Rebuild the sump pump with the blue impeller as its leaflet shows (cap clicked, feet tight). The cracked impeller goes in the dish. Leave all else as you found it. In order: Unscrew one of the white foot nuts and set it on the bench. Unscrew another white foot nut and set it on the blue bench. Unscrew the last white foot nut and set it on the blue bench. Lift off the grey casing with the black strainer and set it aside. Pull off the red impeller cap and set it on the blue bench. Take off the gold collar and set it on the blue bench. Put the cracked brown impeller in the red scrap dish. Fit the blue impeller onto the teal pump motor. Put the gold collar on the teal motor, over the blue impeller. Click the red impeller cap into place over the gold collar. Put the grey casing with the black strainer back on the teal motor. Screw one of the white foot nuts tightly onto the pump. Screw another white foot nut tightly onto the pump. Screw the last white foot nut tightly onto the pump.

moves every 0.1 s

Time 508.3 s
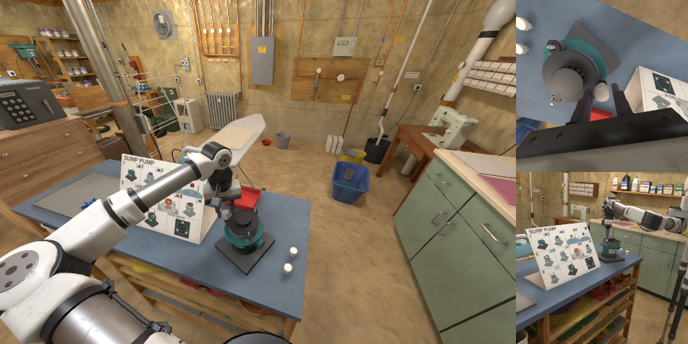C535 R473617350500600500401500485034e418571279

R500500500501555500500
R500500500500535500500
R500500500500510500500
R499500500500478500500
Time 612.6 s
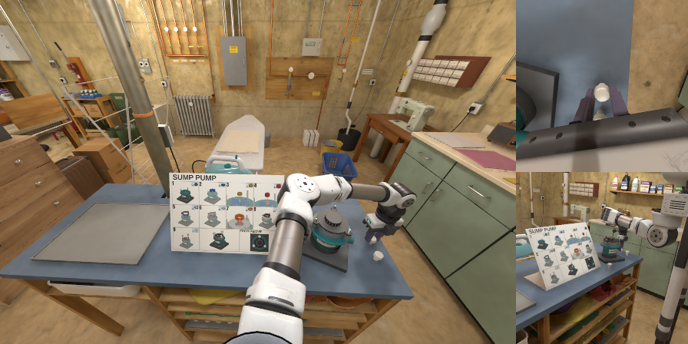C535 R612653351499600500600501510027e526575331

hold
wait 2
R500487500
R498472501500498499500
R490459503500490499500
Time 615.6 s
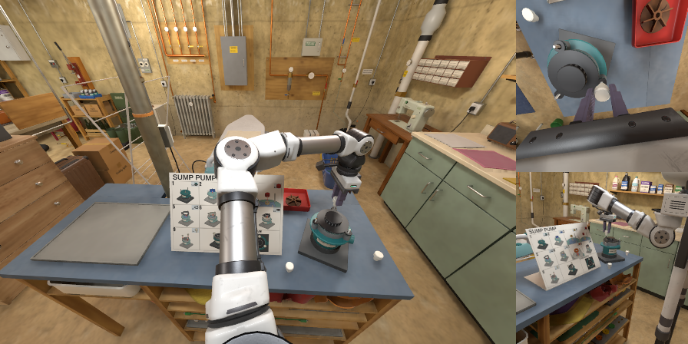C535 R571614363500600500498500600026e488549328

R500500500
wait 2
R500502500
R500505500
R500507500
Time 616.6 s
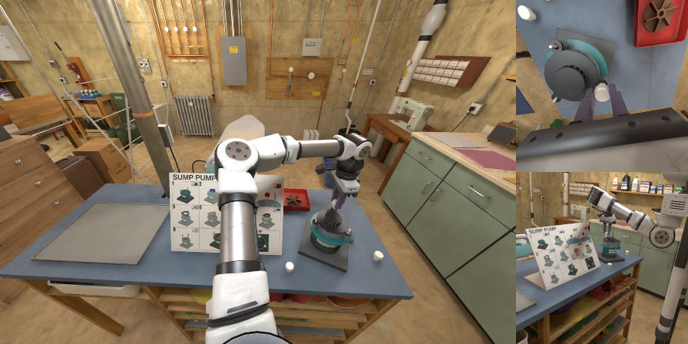C535 R571617363500600500498500600026e488550329

R500502501
hold
hold
R500501501501524500500
R501500501501548500500
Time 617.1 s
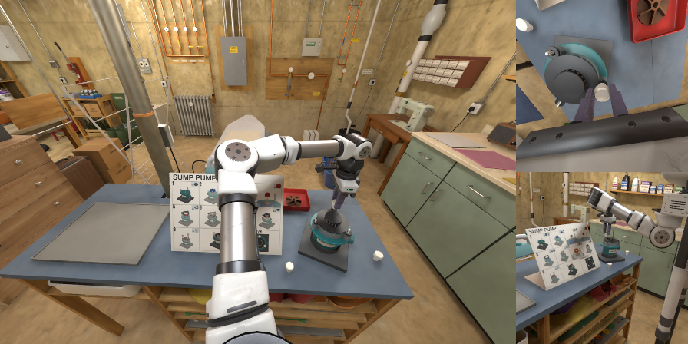C535 R571617363500600500521500598026e488551329

R501500501501559500500
R500500501501560499500
R500500501501560499500
R500500500501560499500
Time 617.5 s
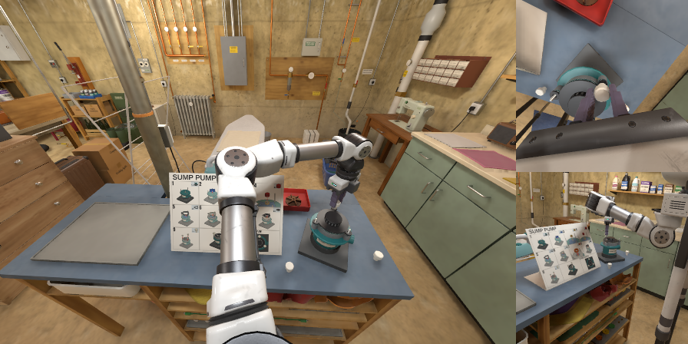C535 R572617363499600500588501547026e488556330

R500501500501560499500
R500501500500560499500
R499501500500560499500
R499501500500560499500
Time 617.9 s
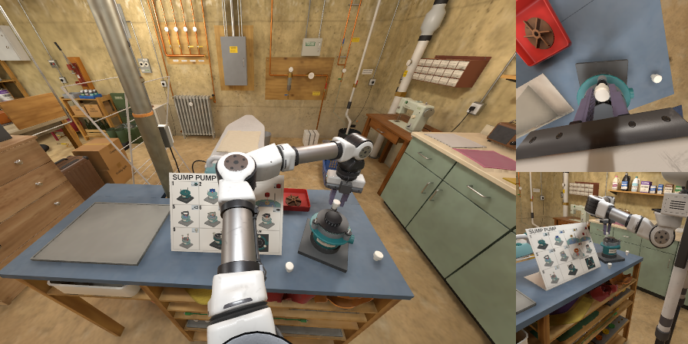C535 R572617363499600500592501462026e487560331

R499501500500560499500
R499501500500559499500
R498501500500559499500
R498501500500560499500
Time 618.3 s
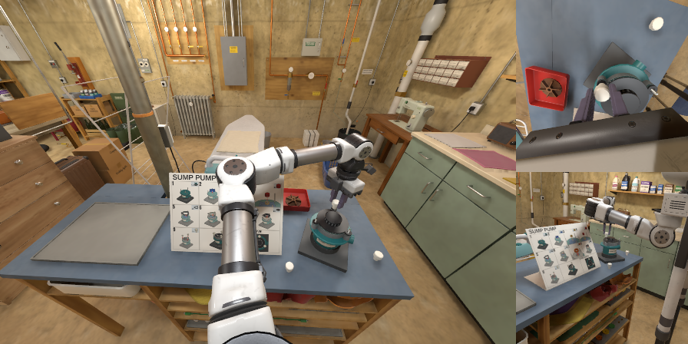C535 R572617363500600501530501405026e487564332

R498501501500560499500
R498501501500559500500
R498501501500559500500
R498501501500560500500
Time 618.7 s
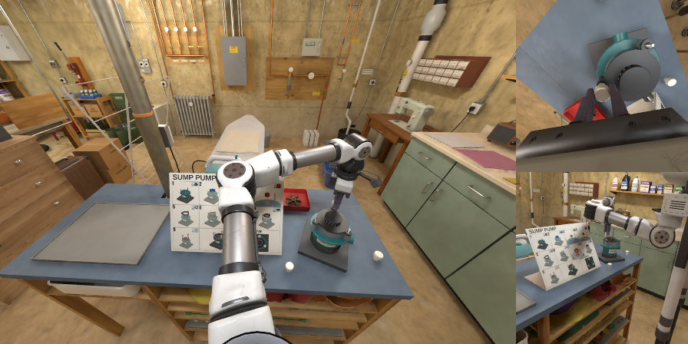C535 R572617363500600500446500416026e487567333

R497501502500560500500
R498502502500559500500
R498502502501559500500
R498502502501560499500
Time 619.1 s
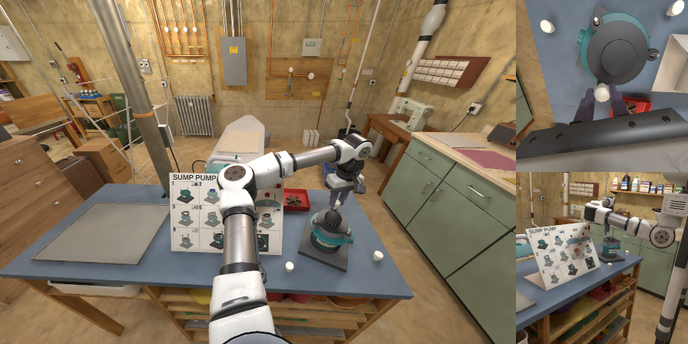C535 R572617363500600500401500487026e487569333

R498502502501560499500
R498502502501559499500
R498502502501559499500
R499502502501556499500
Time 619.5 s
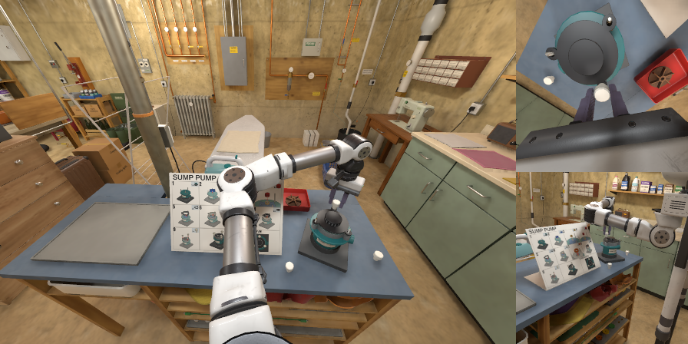C535 R572617363500600500426500568026e487571334

R499502502500536500500
R499502502500513500500
hold
hold
R499501502500499500510
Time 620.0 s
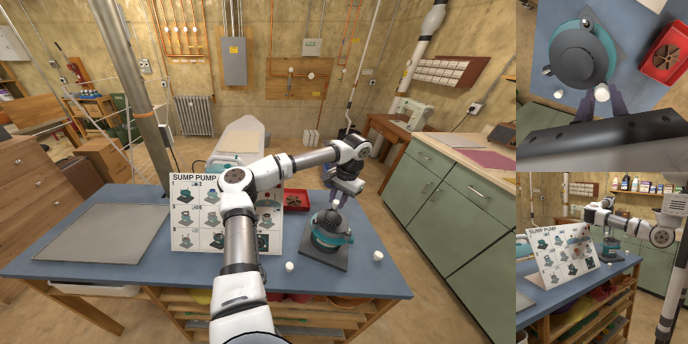C535 R572617363500600500443500582026e487572334

R499501502500496500508
R499501502500476500500e499502500
R499500501500454500500
R500500500500443500500
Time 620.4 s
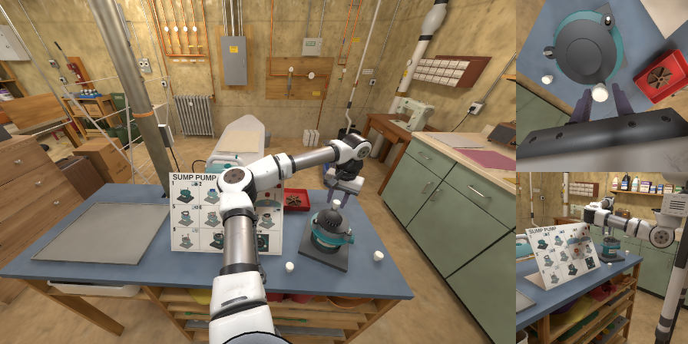C535 R572617363500600500413500550034e487572333

R500500500499441500500
R501500500499441500500
R500499500500441500500
R500499499500441501500
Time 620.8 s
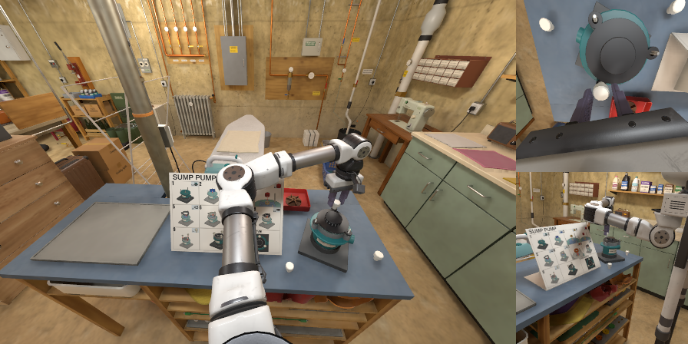C535 R571617363500600500406500466034e487569333

R500500500499441500500e501497500
R501500500499441500500
R500500500500441500500
R500500500500441500500
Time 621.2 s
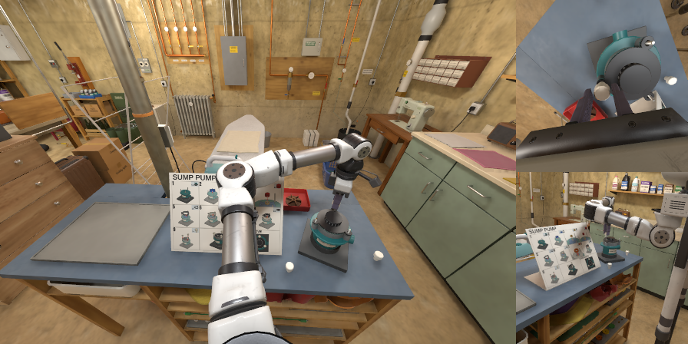C535 R572617363500600500465500406034e487567333

R500500500499441500500
R500500500499441500500e499496499
R500500500500441501500
R500500500500441501500
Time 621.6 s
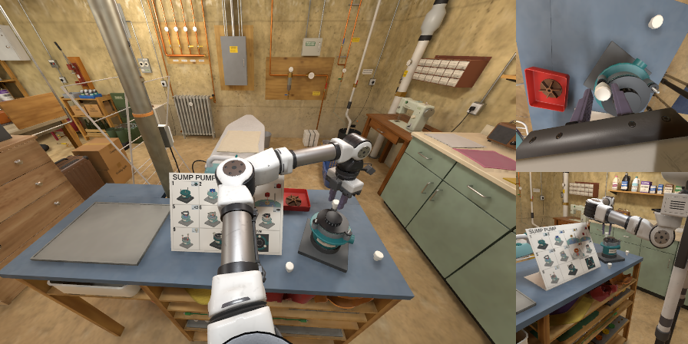C535 R572617363500600500549500413034e487565332

R500499500500441500500
R500500500500442500500
R500500500499442500500
R500500500499441500500
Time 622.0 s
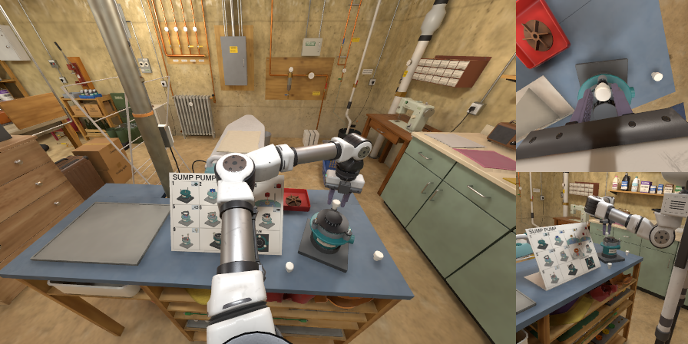C535 R572617363500600500598500480034e487561331

R500500500500441500500e499493498
R500499500500441501500
R500500500499441500500
R501500500500441500500
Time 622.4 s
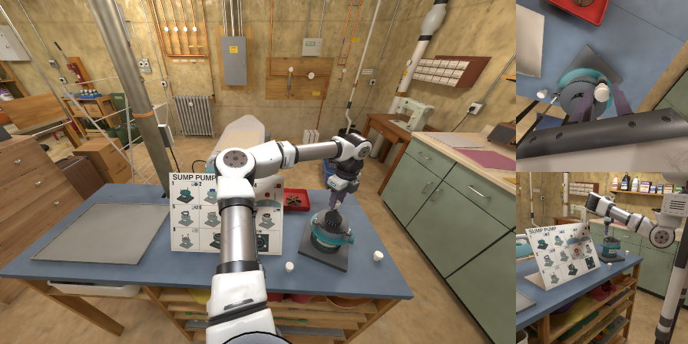C535 R572617363500600500579500561034e487557331

R500500500500441500484
R501499500499441500500
R500500500499445500500
R500500500500465501500
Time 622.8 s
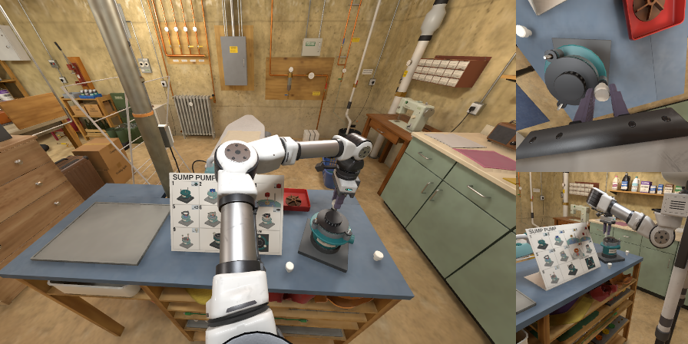C535 R572617363500600500510500599027e488552329

R501500501500491500500
R500501501500522500500
R500501501501547500500
R500501501501558500490
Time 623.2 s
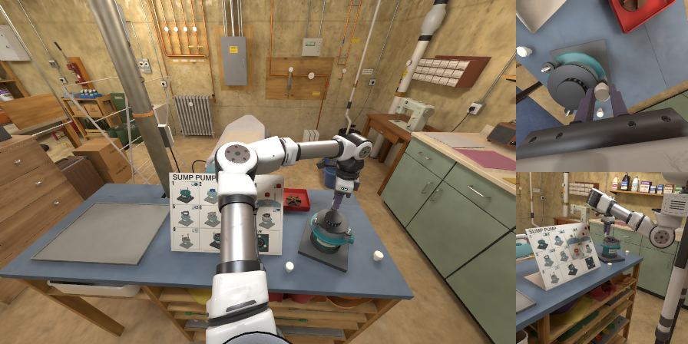C535 R572617363500600500548500588026e488553329

R500501501501560499500
R500501500501560499500
R500501500501560499500
R500501500501560499500
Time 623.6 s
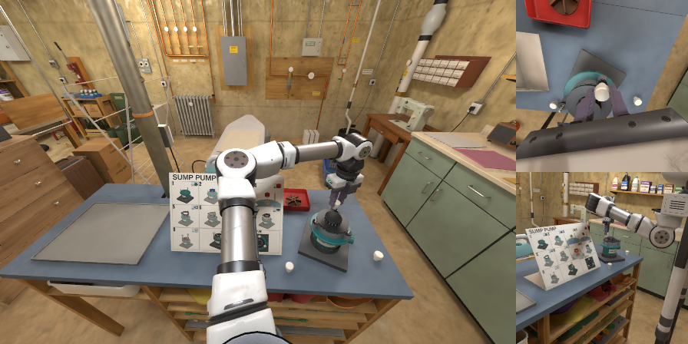C535 R572617363499600500598501519026e488557331

R500501500501560499500
R499501500500560499500
R499501500500560499500
R499501500500560499500
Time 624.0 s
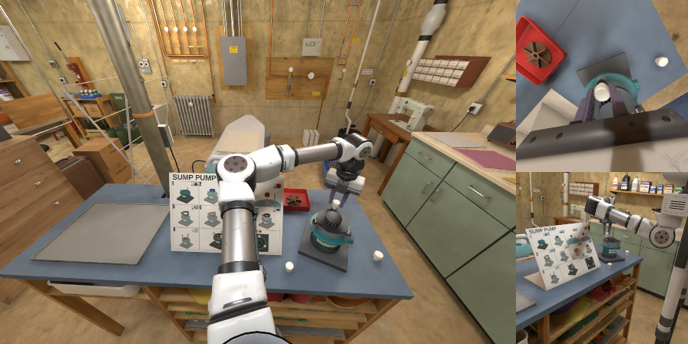C535 R572617363499600500577501436026e487561332

R499502500500560499500
R499502500500560499500
R498502501500559499500
R498502501499559499500
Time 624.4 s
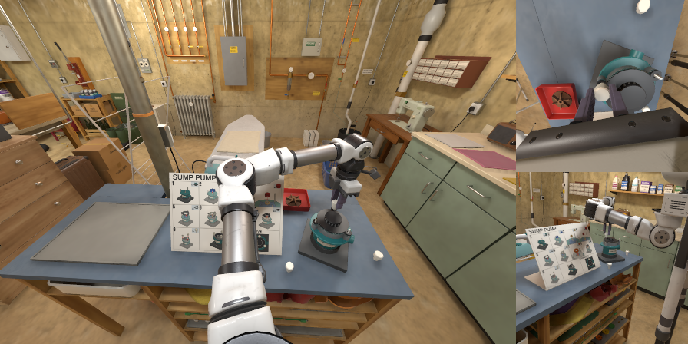C535 R572617363500600500501500400026e487565333

R498502501500560499500
R498502501500560500500
R498502501500559500500
R498502501500559500500
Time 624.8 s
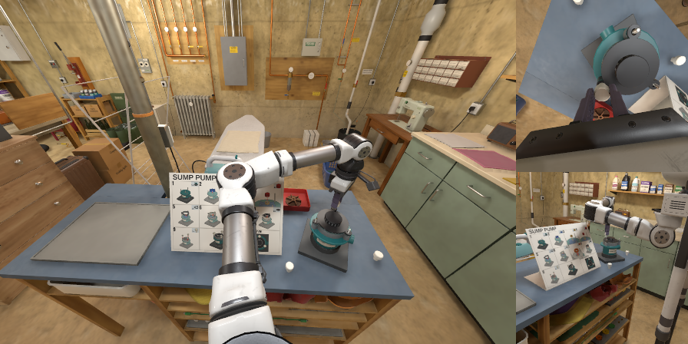C535 R572617363500600500424500435026e487568333

R498502502501560500500
R498502502501560500500
R498502502501560499500
R498502502501559499500
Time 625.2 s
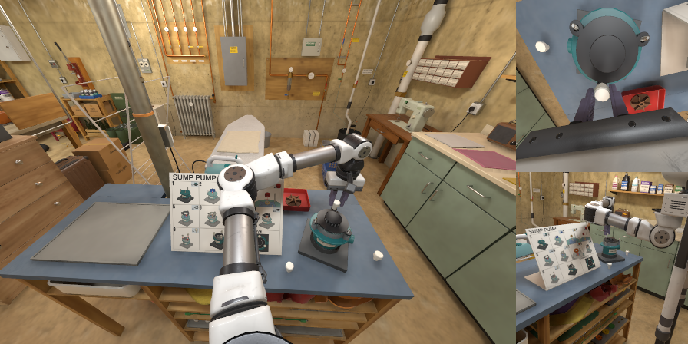C535 R572617363500600500402500518026e487570333

R498502502501559499500
R499502502501560499500
R499502502501556499500
R499502502500535499500
